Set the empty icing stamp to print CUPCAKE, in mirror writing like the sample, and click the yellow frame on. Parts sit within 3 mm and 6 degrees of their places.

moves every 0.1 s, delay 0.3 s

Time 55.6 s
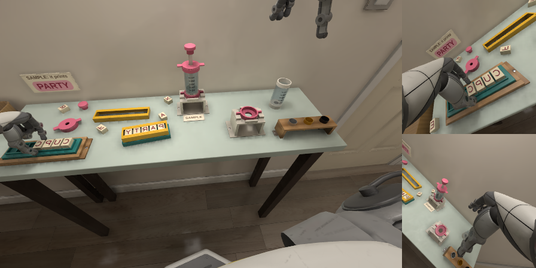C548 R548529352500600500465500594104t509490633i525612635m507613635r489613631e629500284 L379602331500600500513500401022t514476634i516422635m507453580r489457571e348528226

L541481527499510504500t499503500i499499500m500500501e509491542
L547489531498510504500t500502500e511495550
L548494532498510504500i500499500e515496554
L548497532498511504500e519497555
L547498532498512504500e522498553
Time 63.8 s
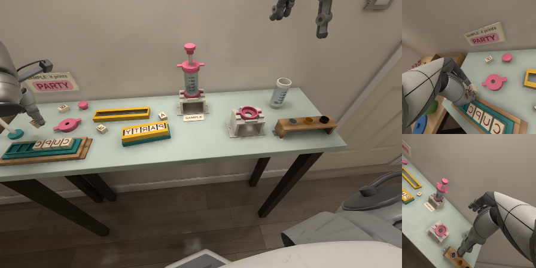C548 R548529351500600500465500594104t509490633i525612635m507613635r489613631e629500284 L378589343499600495586499448007t516465633i517432635m507451567r489453560e356524254

L487502488496482501500t500478492
L490504489496482502500t500478492
L492506490496482502500t500478492
L495507492497485501500t500478492
L498507494498489501500t500478492
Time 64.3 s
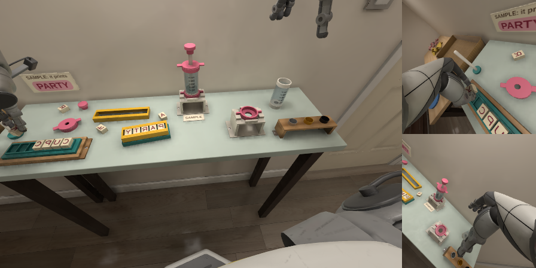C548 R548529351500600500465500594104t509490633i525612635m507613635r489613631e629500284 L369590336500600491597498477007t516465633i517432635m507451567r489453560e357523255

L499507494499491502500t500478492
L500508495499492501500t500478492
L500506496499495501500t500478492
Lt500478492
Lt500478492
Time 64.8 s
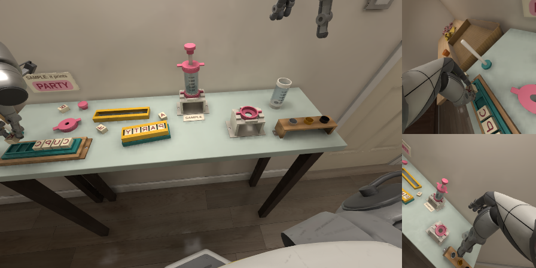C548 R548529351500600500465500594104t509490633i525612635m507613635r489613631e629500284 L366593332501599486600499504007t516465633i517432635m507451567r489453560e358525259

Lt500478492
L500500499t500478492
L501506499t500478492
L502512498499501499500t500478492
L501512498t500478492
L500509498t500478492
